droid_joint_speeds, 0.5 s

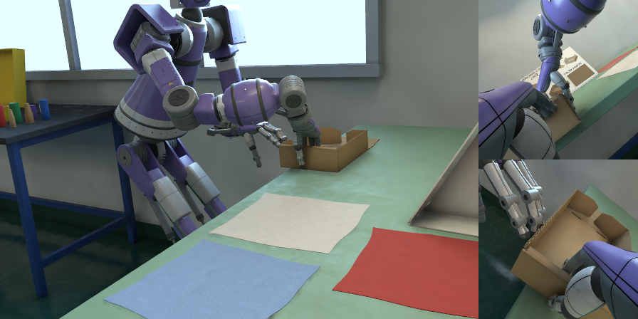R joints 75 33 -42 76 77 -86 -64, 538 -166 821, 0 -13 -99, 0 99 -13, 4, tips 16 43 123, 22 62 124, 4 62 123, -13 62 120. L joints 34 9 -67 112 -54 -62 63, 405 -115 822, 59 -16 -79, -76 20 -61, 96, tips 15 12 123, 21 -106 124, 4 -106 125, -12 -103 122. Torso joints 409. Base. Camera 1123 -1445 1228, -51 82 -27, 86 51 -8

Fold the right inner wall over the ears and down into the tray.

[0.00, 0.00, 0.00, 0.00, 0.00, 0.00, 0.00, 1.00, 0.000, 0.000, 0.000, 0.000, 0.000, 0.000, 0.000, 0.000, 0.000, 0.000, 0.000, 0.000, 0.03, 0.00, 0.01, -0.02, 0.02, 0.03, 0.00, 0.00, 0.000, 0.000, 0.000, 0.000, 0.000, 0.000, 0.000, -0.003, -0.002, -0.001, -0.010, -0.003, 0.000, 0.000, 0.000, 0.000]
